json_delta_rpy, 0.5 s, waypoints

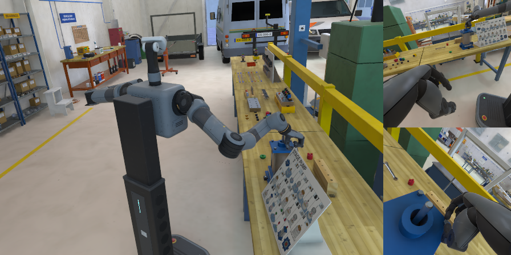R 441 -586 222, 5 -4 -100, 75 -66 7, 1, tips 17 33 107, 25 57 109, 6 44 71, -13 40 63. L 334 381 283, -33 -27 -91, -65 76 0, 15, tips 17 -24 124, 25 -69 125, 6 -44 75, -13 -40 67. Base. Camera -907 -1045 933, 70 60 -38, 63 -77 -7

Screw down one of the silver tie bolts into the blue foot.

{"right": {"position": {"x": -1.3, "y": 0.1, "z": 0.4}, "rotation": {"roll": -0.4, "pitch": 0.2, "yaw": 14.0}, "grip": 0.10, "thumb": {"thumb_x": 0.0, "thumb_y": -6.2, "thumb_z": 0.0}, "index": {"index_x": 0.2, "index_y": 6.8, "index_z": 0.2}, "middle": {"middle_x": 0.0, "middle_y": 0.0, "middle_z": 1.1}, "ring": {"ring_x": 0.0, "ring_y": 0.0, "ring_z": 1.0}}, "left": {"position": {"x": 0.3, "y": 0.0, "z": -0.1}, "thumb": {"thumb_x": 0.1, "thumb_y": 0.0, "thumb_z": 0.0}, "index": {"index_x": -0.4, "index_y": -0.1, "index_z": 0.0}, "middle": {"middle_x": 0.0, "middle_y": 0.5, "middle_z": 0.2}, "ring": {"ring_x": 0.0, "ring_y": 0.2, "ring_z": 0.1}}}
